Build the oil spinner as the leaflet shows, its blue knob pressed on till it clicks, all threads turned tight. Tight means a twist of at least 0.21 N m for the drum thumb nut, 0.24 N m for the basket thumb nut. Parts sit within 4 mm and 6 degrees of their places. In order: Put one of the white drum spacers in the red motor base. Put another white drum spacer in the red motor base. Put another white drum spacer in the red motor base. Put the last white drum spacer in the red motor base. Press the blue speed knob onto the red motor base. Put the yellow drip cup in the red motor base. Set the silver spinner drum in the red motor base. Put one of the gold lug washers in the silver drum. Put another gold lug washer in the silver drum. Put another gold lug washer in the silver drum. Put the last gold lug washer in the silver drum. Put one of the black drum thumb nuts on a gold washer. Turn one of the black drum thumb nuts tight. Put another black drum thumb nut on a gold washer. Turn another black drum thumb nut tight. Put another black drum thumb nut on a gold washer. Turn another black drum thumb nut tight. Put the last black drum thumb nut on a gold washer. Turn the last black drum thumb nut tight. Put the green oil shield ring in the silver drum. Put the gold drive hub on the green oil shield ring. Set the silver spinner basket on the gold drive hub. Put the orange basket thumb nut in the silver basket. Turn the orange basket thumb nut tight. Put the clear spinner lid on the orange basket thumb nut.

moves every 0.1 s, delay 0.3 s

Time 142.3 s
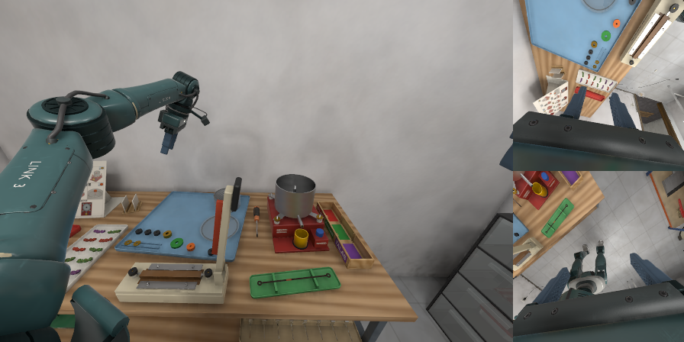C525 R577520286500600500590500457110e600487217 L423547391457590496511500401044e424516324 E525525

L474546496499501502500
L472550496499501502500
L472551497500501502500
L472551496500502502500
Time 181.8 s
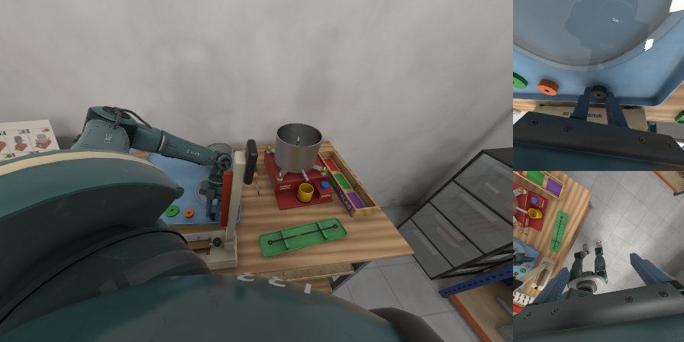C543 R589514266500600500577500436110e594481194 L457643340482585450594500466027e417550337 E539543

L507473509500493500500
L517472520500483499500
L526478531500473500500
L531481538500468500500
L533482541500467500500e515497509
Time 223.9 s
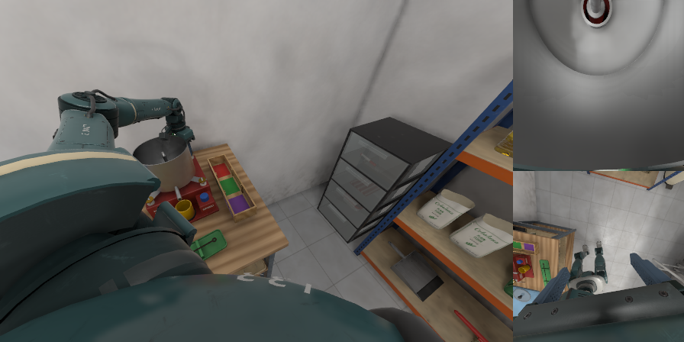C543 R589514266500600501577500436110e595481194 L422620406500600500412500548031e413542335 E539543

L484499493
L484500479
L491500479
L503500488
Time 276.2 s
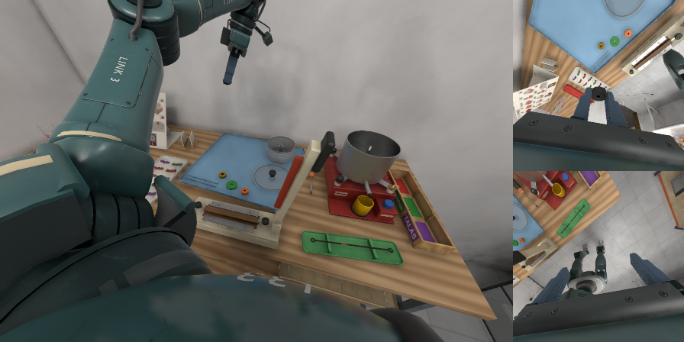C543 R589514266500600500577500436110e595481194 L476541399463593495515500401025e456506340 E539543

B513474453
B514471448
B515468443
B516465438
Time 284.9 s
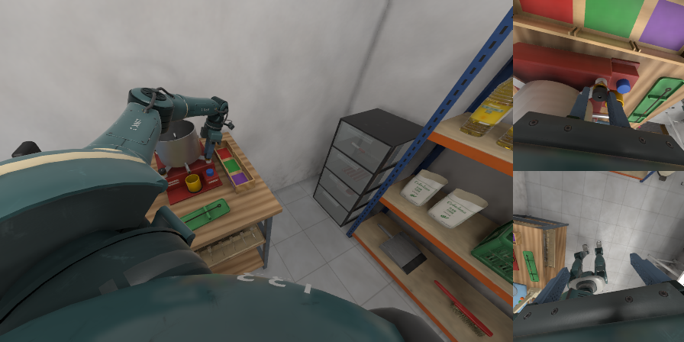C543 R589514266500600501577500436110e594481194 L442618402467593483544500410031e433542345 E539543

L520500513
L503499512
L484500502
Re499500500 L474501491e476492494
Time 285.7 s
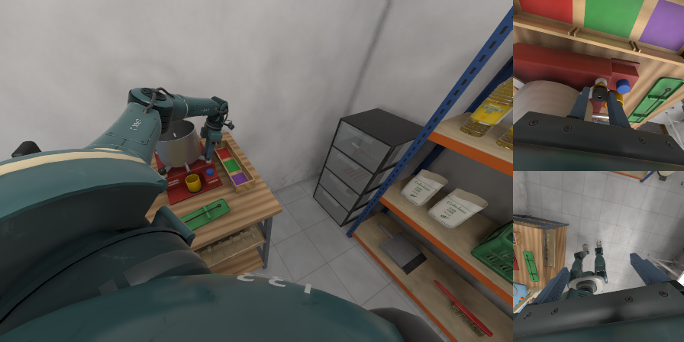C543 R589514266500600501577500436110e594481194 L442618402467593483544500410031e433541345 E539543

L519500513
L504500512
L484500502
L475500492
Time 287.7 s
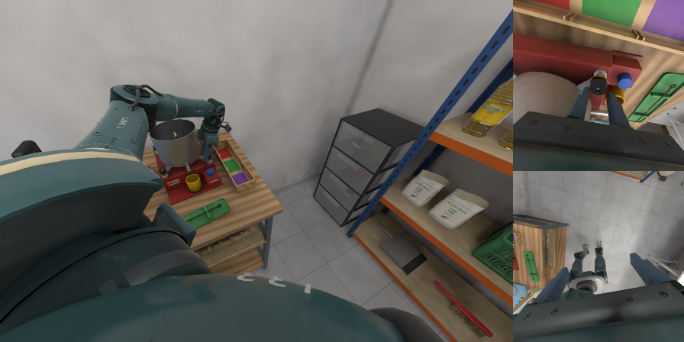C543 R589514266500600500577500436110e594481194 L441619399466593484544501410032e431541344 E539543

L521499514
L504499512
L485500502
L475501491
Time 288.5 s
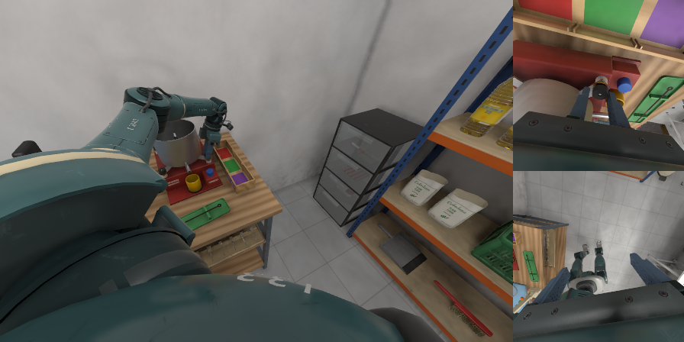C543 R589514266500600501577500436110e594481194 L441619401467593484544500410031e433542345 E539543

L520500513
L504499512
L484500502
L474501492
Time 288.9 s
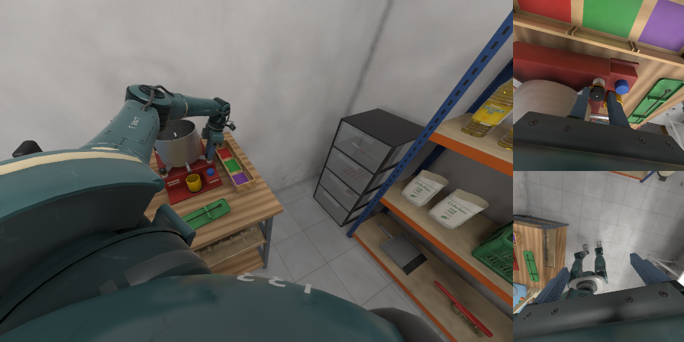C543 R589514266500600500577500436110e595481194 L447619403466593484544501410031e437542346 E539543

L479501487
L495500488
L516500498
L526500509
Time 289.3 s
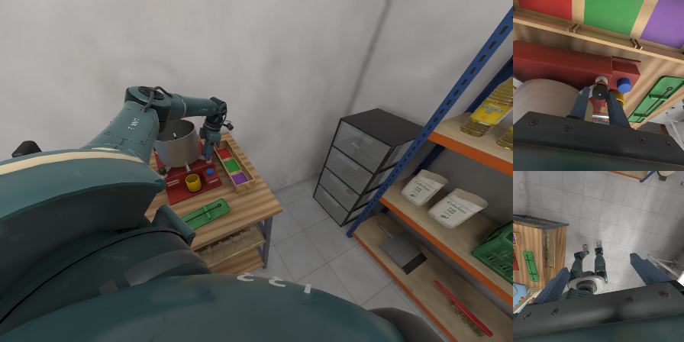C543 R589514266500600501577500436110e594481194 L441619401467593484544500410031e433542345 E539543

L520500514
L503499512
L484499502
L475501491
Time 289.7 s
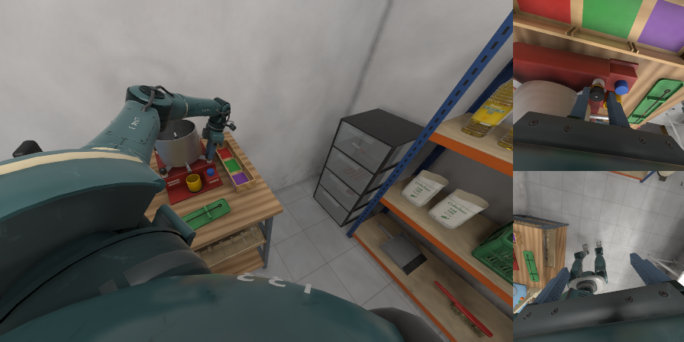C543 R589514266500600500577500436110e594481194 L448619404466593484544500410031e440543346 E539543

L480502487
L496503489
L515502498
L525499509
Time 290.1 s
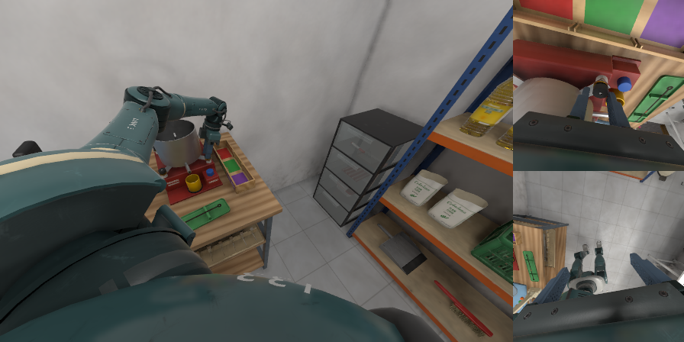C543 R589514266500600501577500436110e594481195 L442618402467593483544500410031e436542346 E539543

L519499513
L503499512
L485500503
L475501492
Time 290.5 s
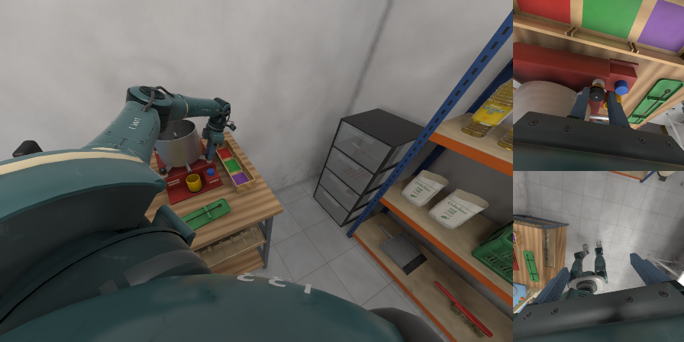C543 R589514266500600500577500436110e594481194 L447619403466593484544500410031e440543346 E539543

L479501487
L494501487
L515500497
L525499509
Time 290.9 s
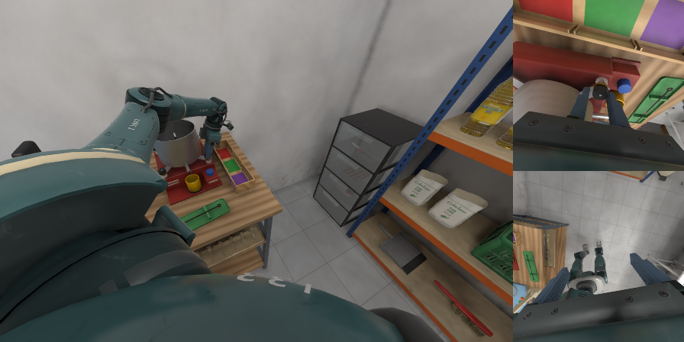C543 R589514266500600501577500436110e594481194 L442619402467593483544499410031e436543346 E539543

L521499514
L505499513
L484500503
L475501492e476491495
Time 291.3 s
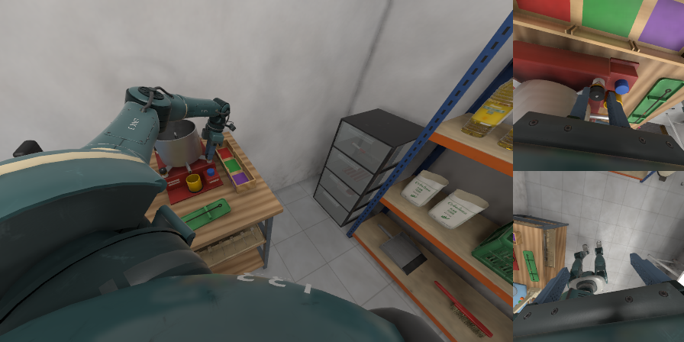C543 R589514266500600500577500436110e595481194 L447619403466593484544500410031e437543346 E539543

L481501488
L494501487
L515501497
L525500508
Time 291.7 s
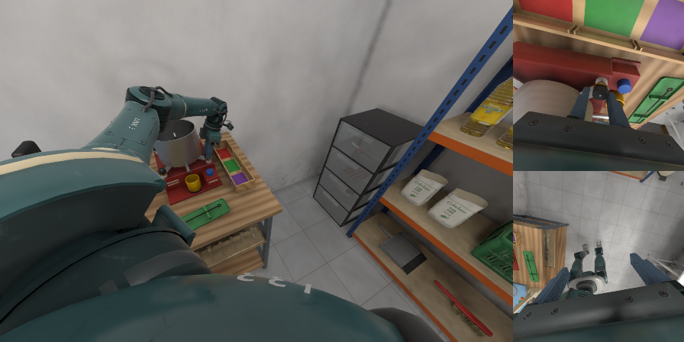C543 R589514266500600501577500436110e594481194 L442619402467593483544500410031e436542346 E539543

L521499514
L505499513
L484500502
L475500493
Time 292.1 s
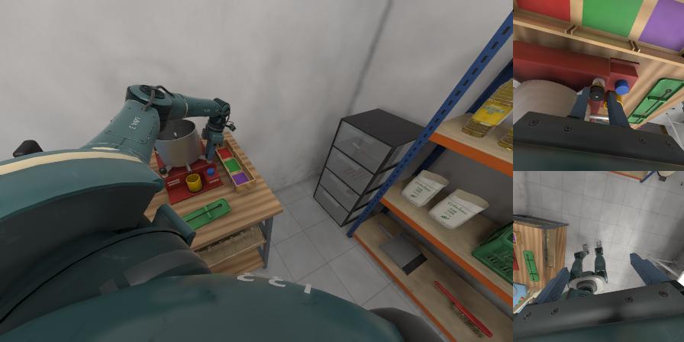C543 R589514266500600500577500436110e595481194 L447619403466593484544500410031e437542346 E539543

L485501494
L501501499
L506501501
hold
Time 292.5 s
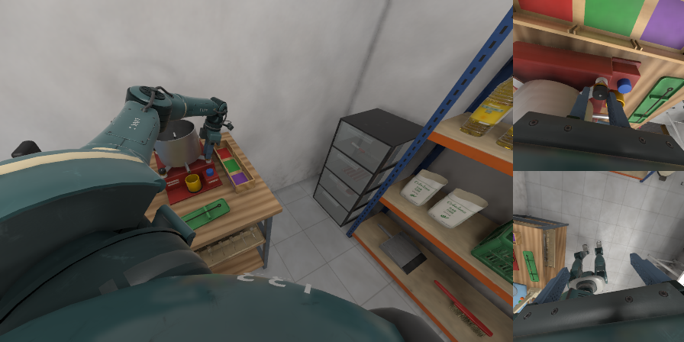C543 R589514266500600501577500436110e594481194 L443619403467593483544500410031e436542346 E539543

L501500499
hold
L500500500500500500469
hold
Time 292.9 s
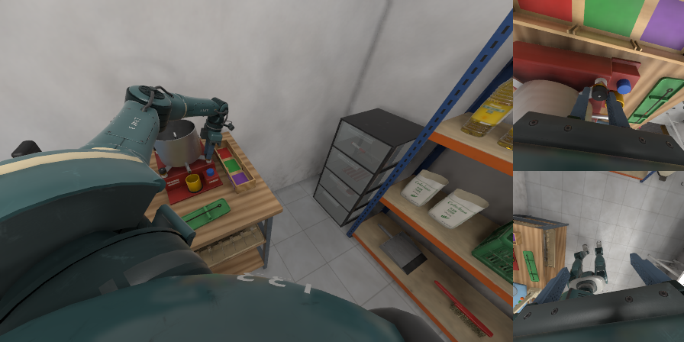C543 R589514266500600500577500436110e594481194 L444619402466593484544500410031e437542346 E539543

hold
hold
L500500501500501500500
L500500501500507500500
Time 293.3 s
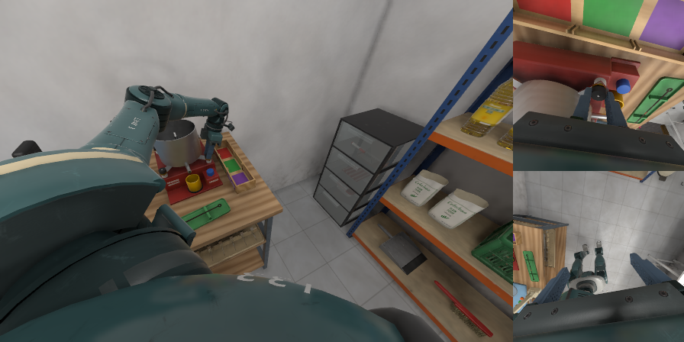C543 R589514266500600500577500436110e594481194 L444619402466593484544500410025e437542346 E539543

L500500501500513500500
L500500501500516500500
L500500501500516500500
L500500501500516500500e487500496
L500500501500516500500
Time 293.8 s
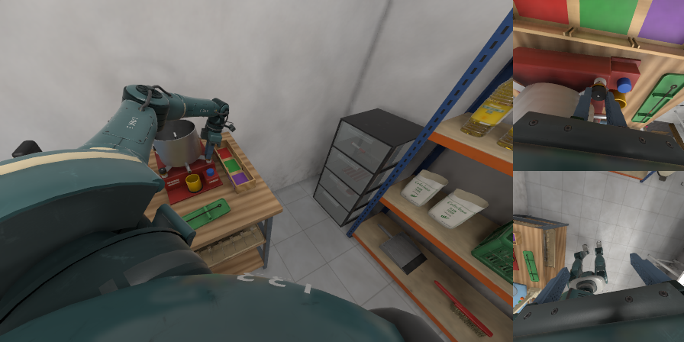C543 R589514266500600500577500436110e594481194 L444619402465593487535500406025e435541345 E539543

L500500500500511500500
hold
hold
hold
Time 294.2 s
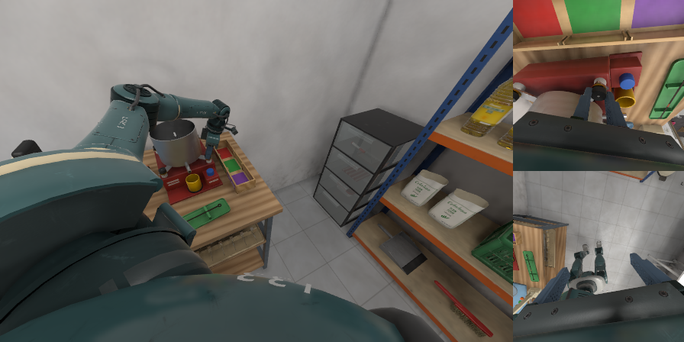C543 R589513266500600500577500436110e594481194 L444619403463593495513500401025e431541344 E539543

L500500500500501500513
hold
hold
hold
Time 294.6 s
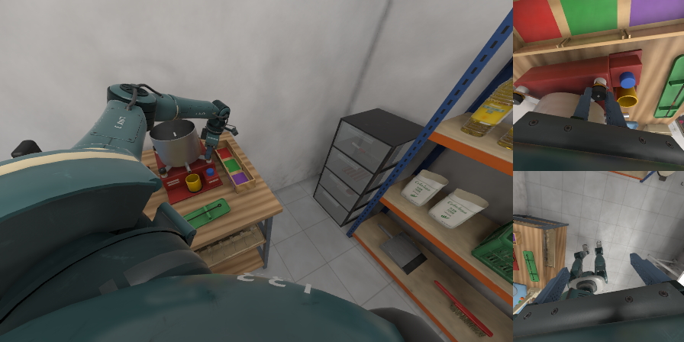C543 R589513266500600500577500436110e594481194 L444619402463593497510500400030e430541344 E539543

L500492500
L500478500
L502462500500500498530
L506450498500501496500
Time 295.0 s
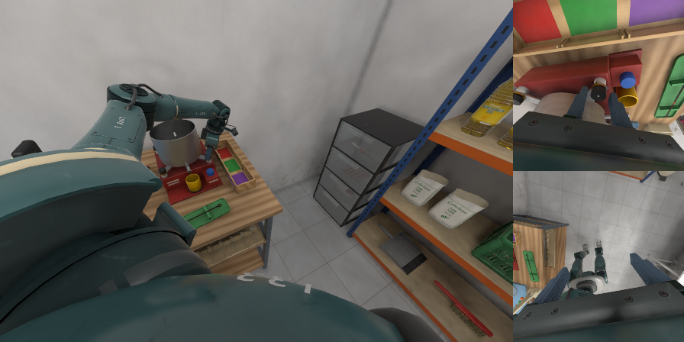C543 R589513266500600500577500436110e594481194 L444619402463593497509500400038e430541344 E539543

L509444497500502495500
L510441497500503493500
L511441496500504493500
L512440496500504493500e497482496
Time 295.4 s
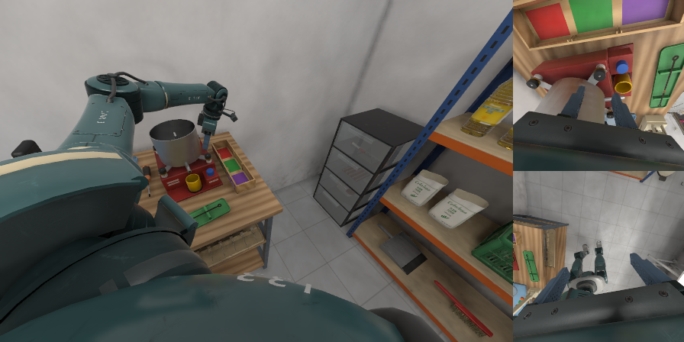C543 R589513266500600500577500436110e594481194 L447597402468595498507500400058e424534341 E539543

L512440497499504493500e502480497
L512441497499506493500
L512440496499507493500
L512439496500507493500
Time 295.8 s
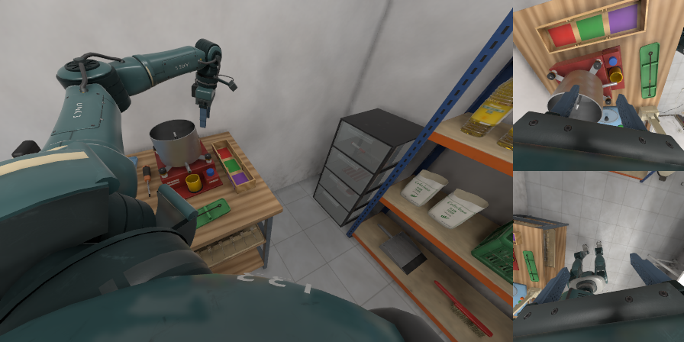C543 R588514266500600500577500436110e594481194 L452571400478598500501500400068e422527339 E539543

L511442497500507493500e515475499
L511447497499507493500e518468496
L509456497499506495500e518467494
L506466498500505496500e514473493
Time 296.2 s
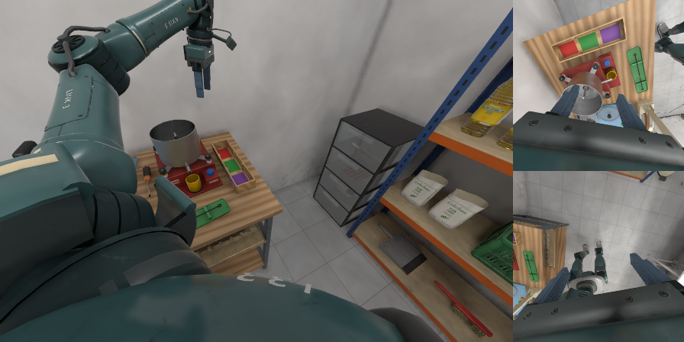C543 R589514266500600500577500436110e594481194 L457544399489599501490500401068e427517338 E539543

L503479499e510483495
L501492500500501499500
hold
hold
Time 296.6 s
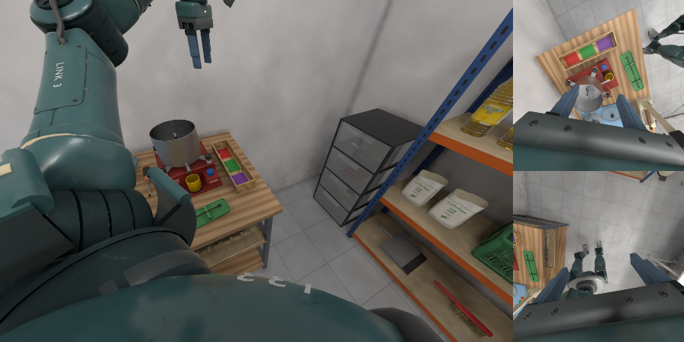C543 R589514266500600500577500436110e594481194 L459529398496600501483500402068e432507336 E539543

hold
hold
L500501500
hold
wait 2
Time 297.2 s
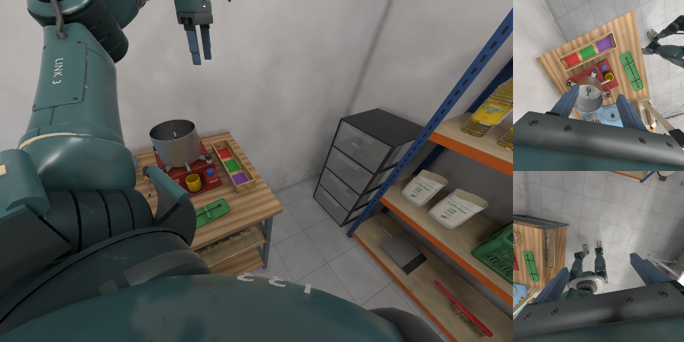C543 R589514266500600500577500436110e594481194 L460528398496600501482500402068e433505336 E539543

B499501501
B494504503
B488508505
B482512508
B476516511
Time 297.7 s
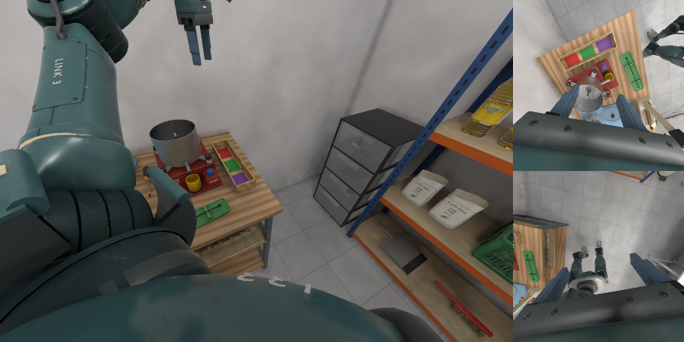C543 R588514266500600500577500436110e593481194 L460528398496600501482500402068e432506335 E539543

B470520513
B465524515
B460527518
B456529520
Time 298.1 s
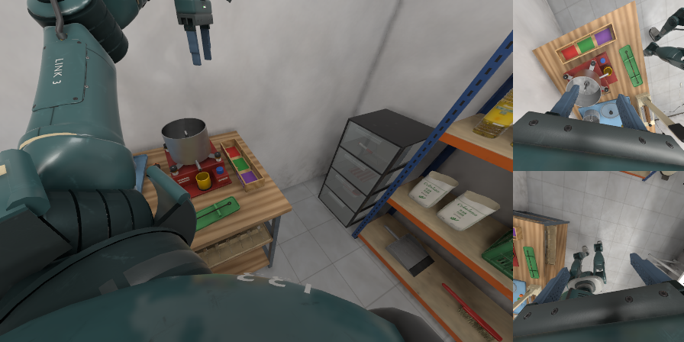C543 R589514266500600500577500436110e592481194 L460528398496600501482500402068e430506335 E539543

B453530521
B450532522
B448534524
B446535525
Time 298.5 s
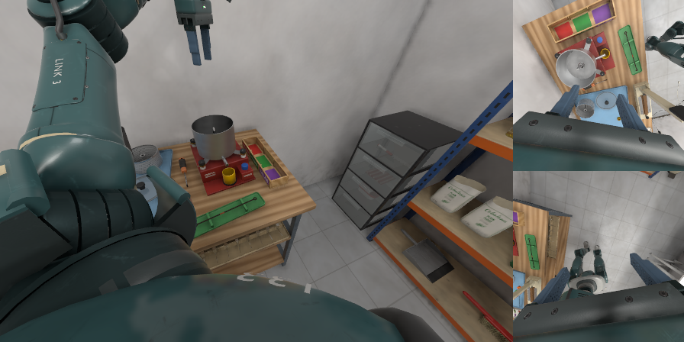C543 R589514266500600500577500436110e594481194 L460528398496600501482500402068e433506335 E539543

B445536525
B445536524
B446536524
B447534524
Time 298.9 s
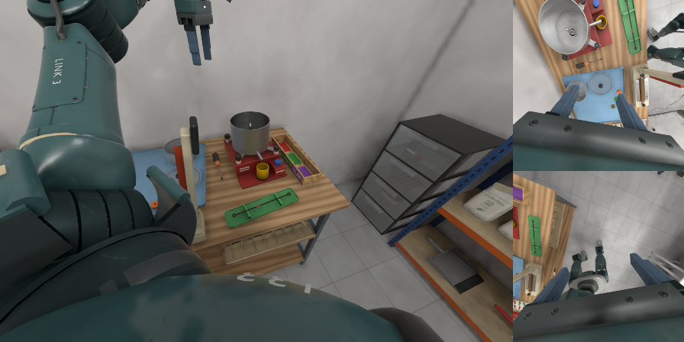C543 R589514266500600500577500436110e594481194 L460528398496600501482500402068e433506335 E539543

B448533523
B451532522
B456530520
B459527518
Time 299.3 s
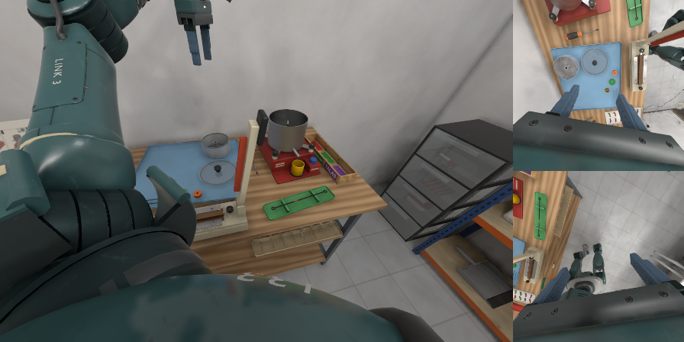C543 R589514266500600500577500436110e594481194 L460528398496600501482500402068e433506335 E539543

B464524516
B468521515
B474517512
B479514509
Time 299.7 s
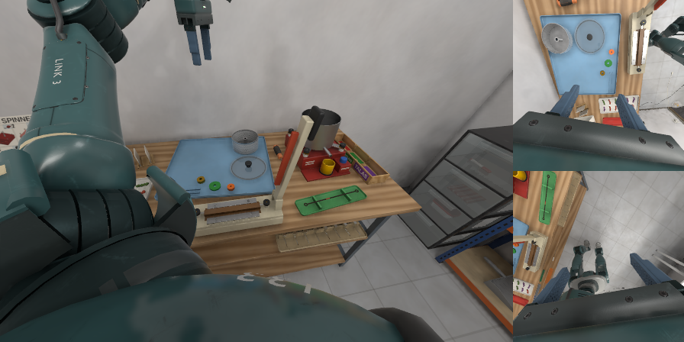C543 R589514266500600500577500436110e593481194 L460528398496600501482500402068e430506334 E539543

B486510506
B491506504
hold
hold
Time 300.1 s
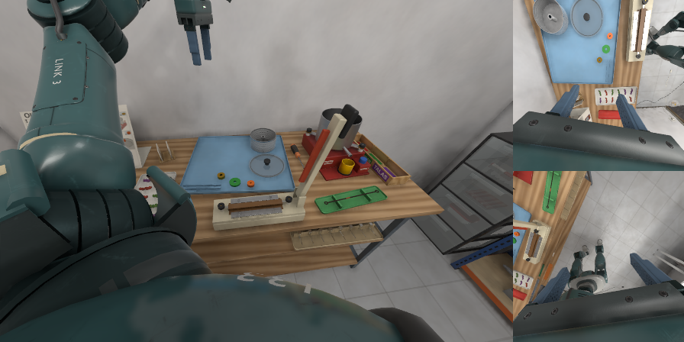C543 R589514266500600500577500436110e595481194 L460528398496600501482500402068e434506336 E539543

hold
hold
hold
hold
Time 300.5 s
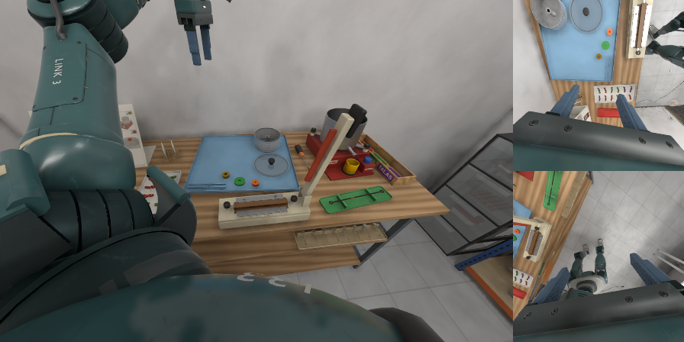C543 R589514266500600500577500436110e594481194 L460528398496600501482500402068e433506336 E539543

hold
L503515499499502498500
L505531498499504497500
L507545498499506495500
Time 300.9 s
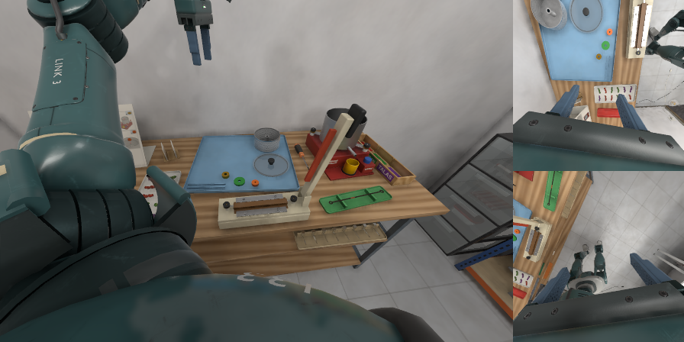C543 R589514266500600500577500436110e594481194 L460528398496600501482500402068e433506336 E539543

L509552497498507494500
L510557496498507493500
L510559496498507493500
L510559496498507493500e486522499
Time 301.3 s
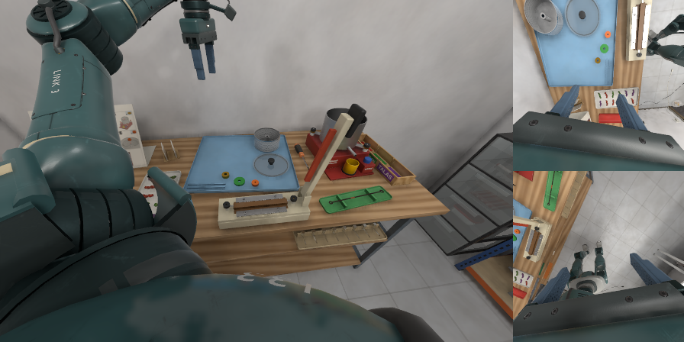C543 R589514266500600500577500436110e594481194 L462540397500600500477500403068e427512336 E539543

L510559496498507493500e490518499
L510559496497506493500
L509558496497506493500
L509558496498505493500
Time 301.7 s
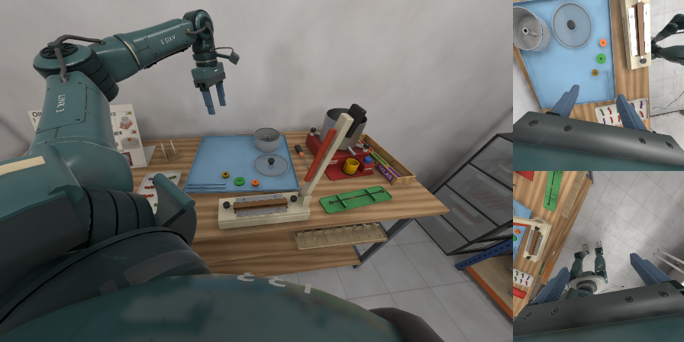C543 R589514266500600500577500436110e594481194 L466566395510599496466499406068e419524336 E539543

L509558496498504493500
L509558496497504493500
L509558496497504494500
L508554497498504495500
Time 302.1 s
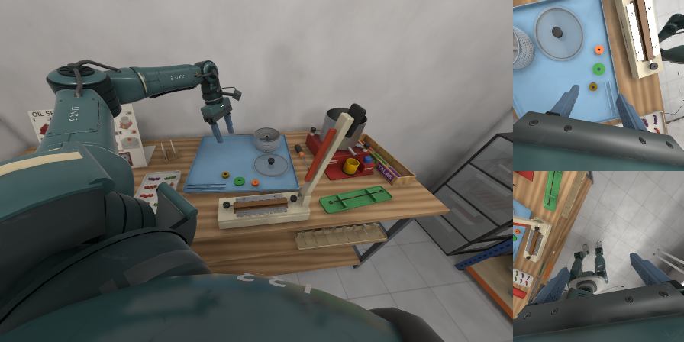C543 R589514266500600500577500436110e594481194 L471596393521597490457500410068e418533337 E539543

L507549497499503496500
L504538498
L503525499500500499500
L501513499
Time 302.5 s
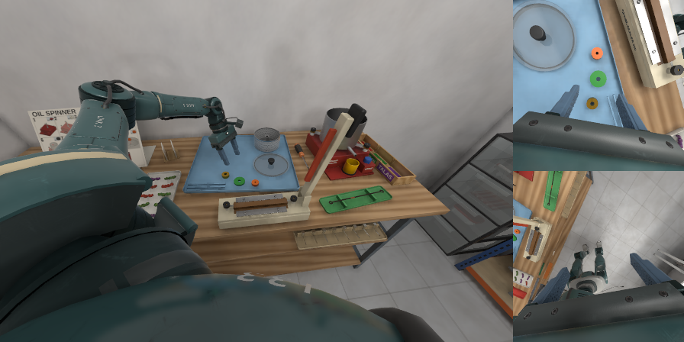C543 R589514266500600500577500436110e594481194 L474618391528595484452499412068e422539340 E539543

hold
hold
hold
hold
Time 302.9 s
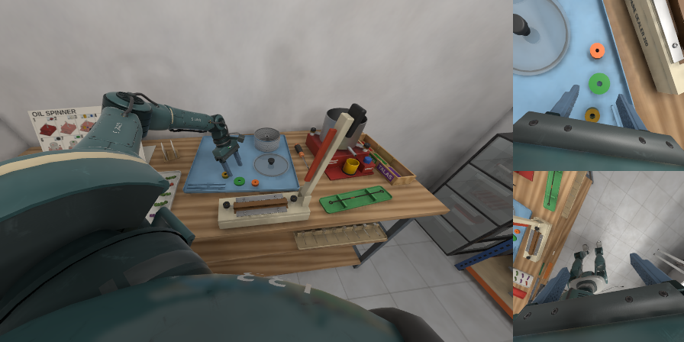C543 R589514266500600500577500436110e594481194 L476630391530594483451500413068e426544342 E539543

hold
hold
L501499501
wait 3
L503511497
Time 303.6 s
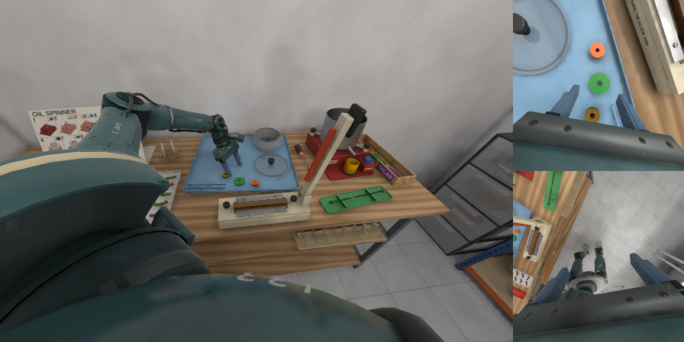C543 R589514266500600500577500436110e594481194 L476630391530594483451500413068e426544342 E539543

L506522494
L507526493500501500500
L507523494
L505518496
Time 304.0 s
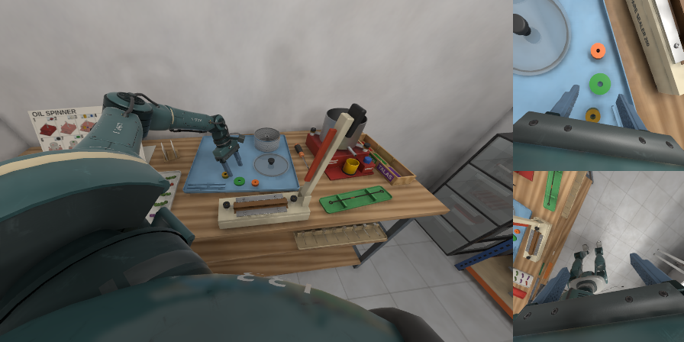C543 R589514266500600500577500436110e594481194 L477632390530594483451500413068e427545342 E539543

L504513497
L503508499
L502505499500500500460
L501502499500500500460
